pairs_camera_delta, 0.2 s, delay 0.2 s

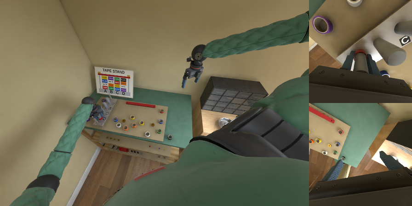R 249 -137 723, 0 65 76, 87 -38 32, 110. L -490 129 926, 0 64 77, 87 -38 32, 37. Base. Camera 1658, 0 -64 -77

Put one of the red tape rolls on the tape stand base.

R: position x=-11 y=+23 z=+9 rotation rx=-1.1 ry=-0.9 rz=-1.7 | L: position x=+0 y=+0 z=+0 rotation rx=+0.1 ry=+0.0 rz=+0.0 grip=-8 | base forward=+0 left=+0 turn_left=+0.0
